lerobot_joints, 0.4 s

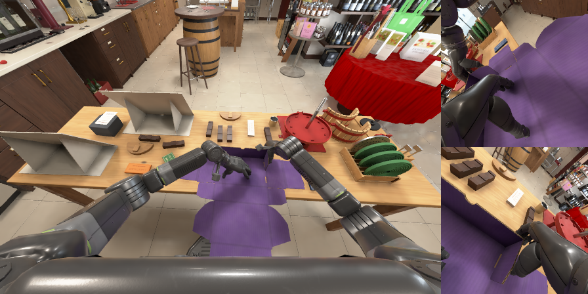R joints 24 35 -35 96 21 -68 38, 500 -243 837, -3 0 -100, 100 -5 -3, 57, tips 15 11 124, 21 82 126, 4 83 125, -13 83 122, -27 85 109. L joints 42 13 -66 80 67 -58 -41, 396 -75 815, 1 -3 -100, 0 100 -3, 96, tips 15 11 122, 21 -106 124, 4 -106 125, -13 -107 122, -28 -104 102. Torso joints 380. Base. Head 0 52. Camera 65 0 1466, 62 0 -78, 0 -100 0
{"right_j1.pos": 24.4, "right_j2.pos": 34.9, "right_j3.pos": -35.0, "right_j4.pos": 95.6, "right_j5.pos": 21.1, "right_j6.pos": -67.9, "right_j7.pos": 37.9, "right_grip.pos": 59, "right_thumb_x.pos": 14.6, "right_thumb_y.pos": 10.9, "right_thumb_z.pos": 124.2, "right_index_x.pos": 21.1, "right_index_y.pos": 82.4, "right_index_z.pos": 125.6, "right_middle_x.pos": 4.2, "right_middle_y.pos": 82.6, "right_middle_z.pos": 125.0, "right_ring_x.pos": -12.5, "right_ring_y.pos": 83.2, "right_ring_z.pos": 121.7, "right_little_x.pos": -27.2, "right_little_y.pos": 84.6, "right_little_z.pos": 108.8, "left_j1.pos": 41.9, "left_j2.pos": 13.1, "left_j3.pos": -65.8, "left_j4.pos": 79.6, "left_j5.pos": 66.5, "left_j6.pos": -57.7, "left_j7.pos": -41.1, "left_grip.pos": 100, "left_thumb_x.pos": 14.6, "left_thumb_y.pos": 11.4, "left_thumb_z.pos": 122.1, "left_index_x.pos": 21.0, "left_index_y.pos": -105.8, "left_index_z.pos": 124.2, "left_middle_x.pos": 3.9, "left_middle_y.pos": -106.1, "left_middle_z.pos": 125.2, "left_ring_x.pos": -12.6, "left_ring_y.pos": -106.9, "left_ring_z.pos": 121.5, "left_little_x.pos": -28.1, "left_little_y.pos": -104.4, "left_little_z.pos": 102.2, "t1.pos": 379.9, "forward.pos": 0.0, "left.pos": 0.0, "turn_left.pos": 0.0, "pan.pos": 0.0, "tilt.pos": 51.6}

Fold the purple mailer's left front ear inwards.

{"right_j1.pos": 24.6, "right_j2.pos": 33.3, "right_j3.pos": -35.6, "right_j4.pos": 96.0, "right_j5.pos": 19.3, "right_j6.pos": -69.3, "right_j7.pos": 39.3, "right_grip.pos": 43, "right_thumb_x.pos": 14.7, "right_thumb_y.pos": 18.6, "right_thumb_z.pos": 124.2, "right_index_x.pos": 21.1, "right_index_y.pos": 74.0, "right_index_z.pos": 125.6, "right_middle_x.pos": 4.2, "right_middle_y.pos": 74.3, "right_middle_z.pos": 125.1, "right_ring_x.pos": -12.5, "right_ring_y.pos": 74.8, "right_ring_z.pos": 121.7, "right_little_x.pos": -27.2, "right_little_y.pos": 73.8, "right_little_z.pos": 108.8, "left_j1.pos": 41.4, "left_j2.pos": 12.6, "left_j3.pos": -66.4, "left_j4.pos": 78.0, "left_j5.pos": 66.0, "left_j6.pos": -57.4, "left_j7.pos": -41.1, "left_grip.pos": 100, "left_thumb_x.pos": 18.1, "left_thumb_y.pos": 8.4, "left_thumb_z.pos": 122.5, "left_index_x.pos": 21.1, "left_index_y.pos": -105.6, "left_index_z.pos": 124.2, "left_middle_x.pos": 2.0, "left_middle_y.pos": -105.7, "left_middle_z.pos": 126.4, "left_ring_x.pos": -12.6, "left_ring_y.pos": -106.9, "left_ring_z.pos": 121.5, "left_little_x.pos": -28.1, "left_little_y.pos": -104.4, "left_little_z.pos": 102.2, "t1.pos": 379.5, "forward.pos": 0.0, "left.pos": 0.0, "turn_left.pos": 0.0, "pan.pos": 0.0, "tilt.pos": 51.5}
